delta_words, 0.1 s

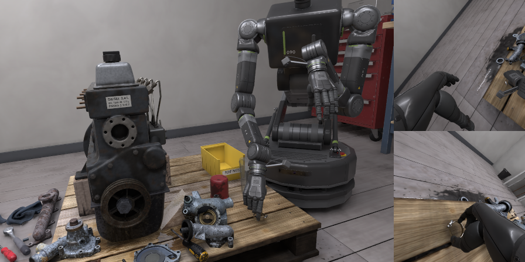R 198 541 854, 0 100 0, -34 0 -94, 22, tips 15 21 124, 15 71 125, 6 44 70, -10 40 62, -21 40 56. L 397 183 891, 0 100 6, 9 -6 99, 96, tips 15 12 123, 21 -106 124, 4 -106 125, -13 -107 122, -28 -104 102. Camera 703, -1 25 97, 100 5 0

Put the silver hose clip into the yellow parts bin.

R up 47 away 1 tipaway 0 close 15t501514497i502486497m500500497r500500497l500500498 L right 0
